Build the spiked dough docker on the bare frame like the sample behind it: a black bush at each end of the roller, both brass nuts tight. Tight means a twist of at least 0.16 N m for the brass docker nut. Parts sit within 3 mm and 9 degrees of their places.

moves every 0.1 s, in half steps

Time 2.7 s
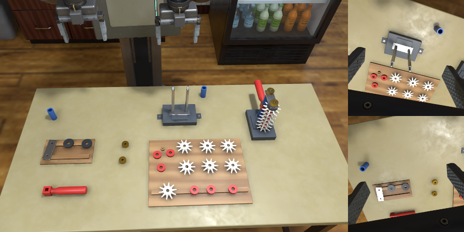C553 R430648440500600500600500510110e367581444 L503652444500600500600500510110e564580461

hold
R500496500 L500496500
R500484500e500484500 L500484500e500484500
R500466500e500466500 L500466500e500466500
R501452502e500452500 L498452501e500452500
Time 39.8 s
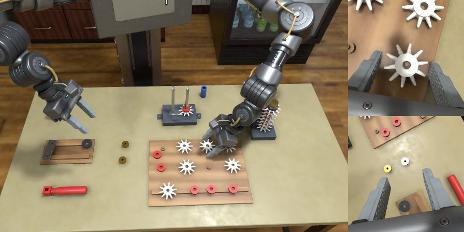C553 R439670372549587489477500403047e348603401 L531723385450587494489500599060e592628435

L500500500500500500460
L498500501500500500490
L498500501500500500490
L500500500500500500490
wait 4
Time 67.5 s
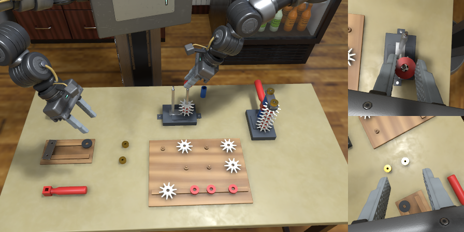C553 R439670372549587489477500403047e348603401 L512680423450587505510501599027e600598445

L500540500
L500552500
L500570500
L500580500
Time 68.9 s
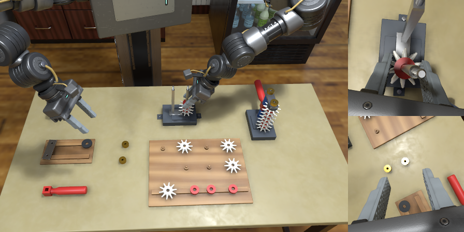C553 R439670372549587489477500403047e348603401 L512705423450586505510500599039e598617440

L500448500
L500416500
L503400498502500499531
L513398483500498500500e507422524
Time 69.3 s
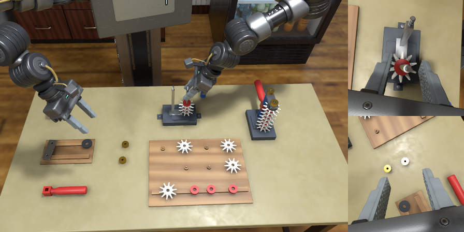C553 R440670372549587489477500403047e348603401 L512690423450586505510500600039e600607443

L526414464e506430525
L543456440500496500500
L556500420502494499500
L564532410502494499500
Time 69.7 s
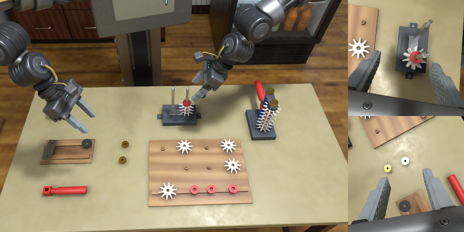C553 R439670373549587489477500403047e348603401 L519680412450587503507500600070e601598446

L564544410500494500500
L560552415500494500500
L558556416500494500500
L558558416499494498500
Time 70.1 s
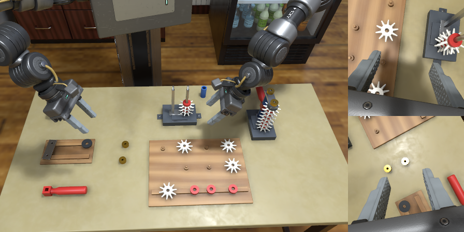C553 R439670372549587489477500403047e348603401 L532690394450586502503499600070e599605442

L558560416497494500500
L556562420497494500500
L556564420499494498500
L553566423499494498500
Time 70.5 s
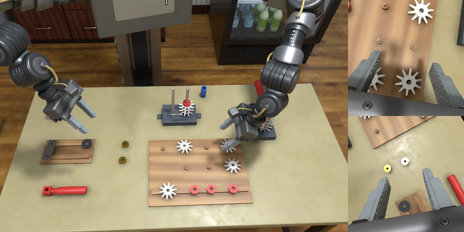C553 R440670372548587489477500403047e348603401 L543702378450586500499499600070e592613435

L549568428499494498500
L538562446
L524554465499496498500
L510534483
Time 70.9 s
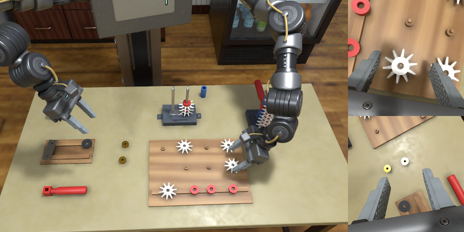C553 R439670372549587489477500403047e348603401 L551714366450586499496500600070e582624428

hold
hold
hold
hold
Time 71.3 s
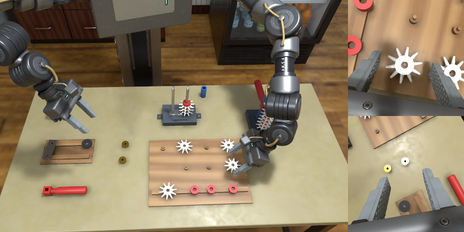C553 R439670372549587489477500403047e348603401 L551716366450587498496500600070e581625428

L501518502
L501532502
L500538503
L500528500
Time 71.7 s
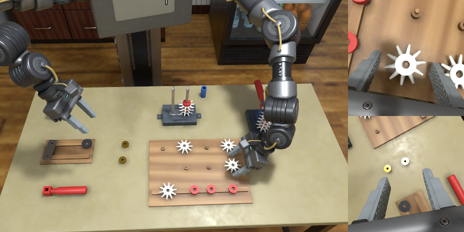C553 R440670372549587489477500403047e348603401 L552721366450587498496500600070e580629427

L498518501
L500508500
hold
hold
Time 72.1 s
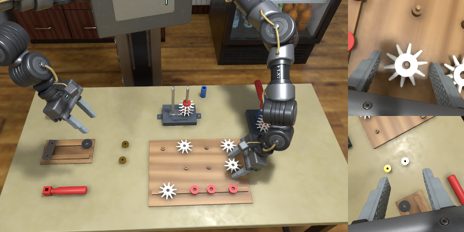C553 R439670372549587489477500403047e348603401 L552723366450587498496500600070e579631427

L500498500500502500460
L500498500500500500460
L500500500500500500460
L500500500500500500490
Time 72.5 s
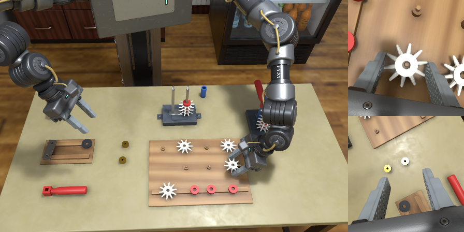C553 R439670372549587489477500403047e348603401 L552723366450587498496500600056e579631427

L500500500500500500490
L500500500500500500490
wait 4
L500478500
L498456504
L486434522
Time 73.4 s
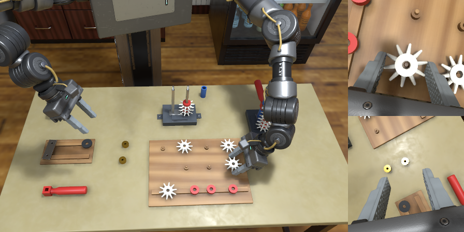C553 R440670372549587489477500403047e348603401 L552719366450587498496500600056e580627428

L470428544
L460426561
L454434570
L450440575
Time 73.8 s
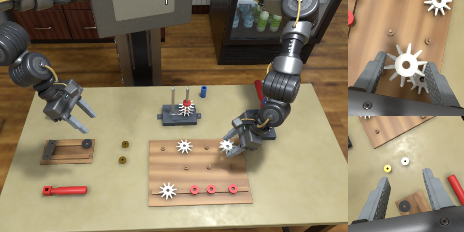C553 R440670372549587489477500403047e348603401 L544705377451587497496501600056e592616435

L447442577
L445444578
L447446577501502502500e528466532
L445448578e523466528
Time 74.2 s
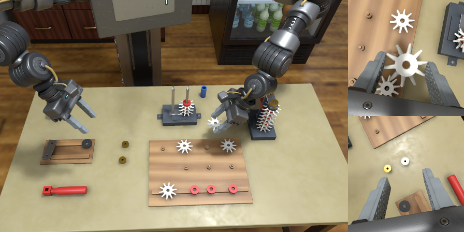C553 R439670372549587489477500403047e348603401 L534694392451587498496501600056e600608443

L445448578e517470524
L445450578e512472521
L445452578e506472515
L444454580e504472512
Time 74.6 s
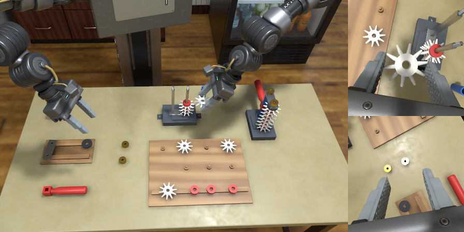C553 R439670372549587489477500403047e348603401 L523684408450587498497500600056e603602447

L445460578e499474506
L453480568e496486498
L466500552e493498493
L481512528
